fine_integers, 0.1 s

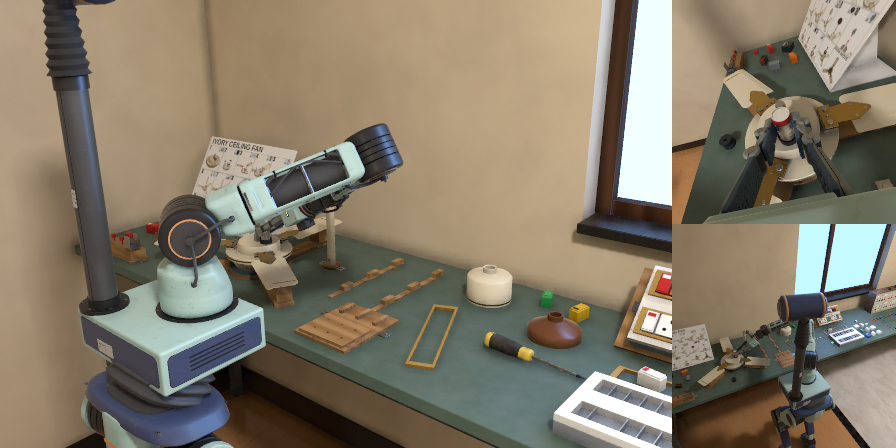R 499 332 126, 1 86 -51, 100 0 1, 24. Base. Camera -609 -947 689, 70 65 -31, 67 -74 -3
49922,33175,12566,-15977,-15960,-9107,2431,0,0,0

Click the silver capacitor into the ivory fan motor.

49923,33175,11666,-16036,-16010,-9019,1213,0,-4,0
